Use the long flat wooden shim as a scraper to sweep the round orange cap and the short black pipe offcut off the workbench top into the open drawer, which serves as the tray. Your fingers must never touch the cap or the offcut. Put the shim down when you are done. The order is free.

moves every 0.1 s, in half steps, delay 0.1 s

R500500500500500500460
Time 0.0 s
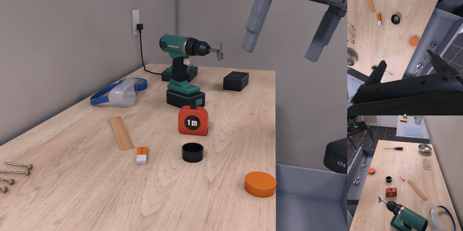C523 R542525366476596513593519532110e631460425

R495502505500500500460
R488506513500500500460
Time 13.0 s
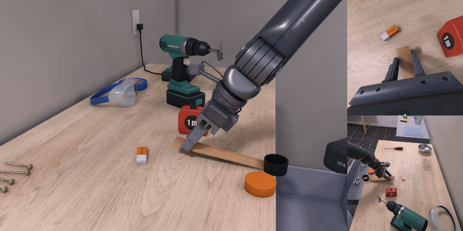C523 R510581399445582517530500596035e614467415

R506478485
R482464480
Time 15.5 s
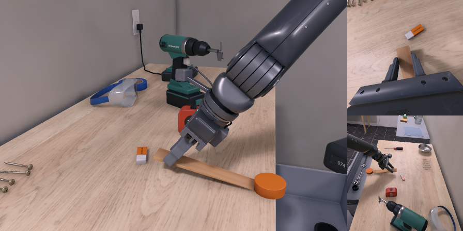C523 R501579381441579518529500596035e610472404

R527502493
R523500493500500498500
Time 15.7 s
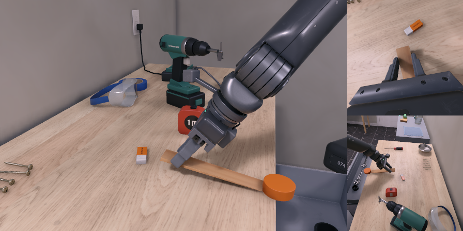C523 R505579380442579517529500596035e611472404

R517500494
R510500497
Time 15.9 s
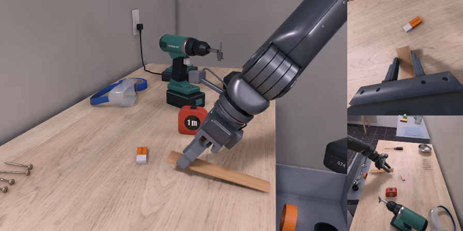C523 R507579379442580518529500596035e612471405

hold
hold
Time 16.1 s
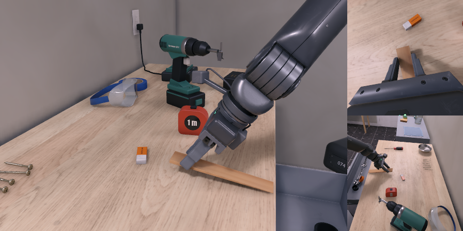C523 R508579379442580518529500596035e613471405

R500500500
hold
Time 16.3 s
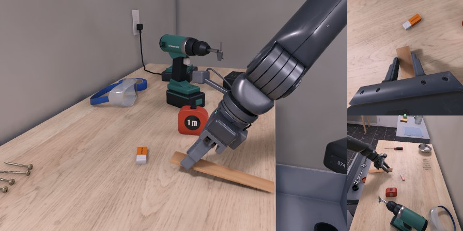C523 R508579379442580518529500596035e613471405

hold
R492500501498500496500
R483502504497500492500
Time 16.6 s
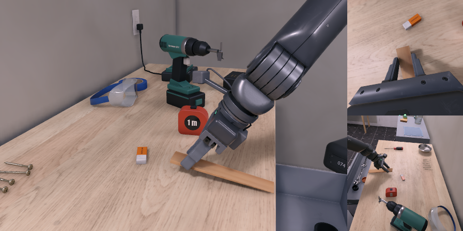C523 R508579379443580518529500596035e612471405

R475512509495500487500
R469520510496500485500
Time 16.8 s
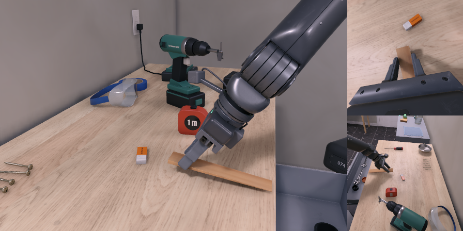C523 R505580380446582516529500596035e608472407

R469526510496500485500
R473528507495500487500
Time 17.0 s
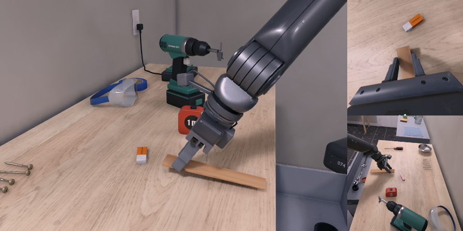C523 R502583381451586515529500596035e603474408

R483524506
R494516503
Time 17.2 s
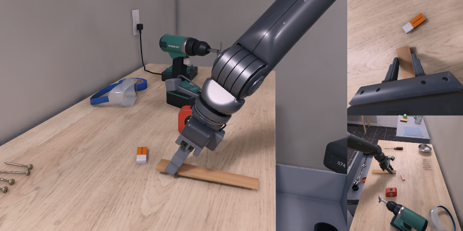C523 R499586382454588514529500596035e600476408

R500508500500500500500
hold
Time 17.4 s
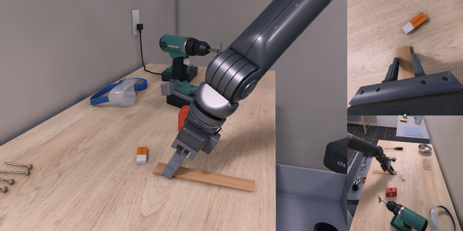C523 R499587382454588514529500596035e599476408

hold
R500500500
